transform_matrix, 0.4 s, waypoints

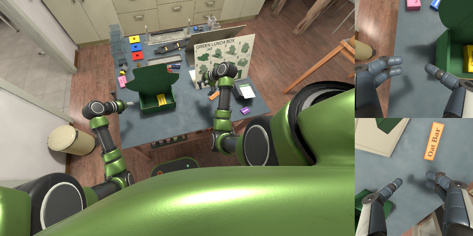R 544 -326 110, 4 -2 -100, -75 -66 -2, 48, tips 0 -33 146, 12 32 146, -12 33 146. L 556 200 121, 53 0 -85, -1 -100 -1, 40, tips 0 29 130, 12 -28 131, -12 -28 131. Base. Camera 91 -16 821, 39 -10 -91, -26 -97 0
right matrix: 0.657 -0.752 0.041 0.544 -0.752 -0.658 -0.019 -0.326 0.041 -0.018 -0.999 0.110; gripper: 0.048; thumb: 0.000 -0.033 0.146; index: 0.012 0.032 0.146; middle: -0.012 0.033 0.146
left matrix: 0.849 -0.008 0.528 0.556 -0.011 -1.000 0.004 0.200 0.528 -0.009 -0.849 0.121; gripper: 0.040; thumb: 0.000 0.029 0.130; index: 0.012 -0.028 0.131; middle: -0.012 -0.028 0.131
base: 0.000 0.000 0.000

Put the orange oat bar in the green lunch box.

right matrix: 0.424 -0.906 0.003 0.541 -0.906 -0.424 0.005 -0.418 -0.003 -0.005 -1.000 0.100; thumb: 0.000 -0.034 0.146; index: 0.012 0.033 0.146
left matrix: 0.850 -0.007 0.527 0.556 -0.012 -1.000 0.005 0.200 0.527 -0.011 -0.850 0.121; thumb: 0.000 0.030 0.129
base: 0.000 0.001 0.000
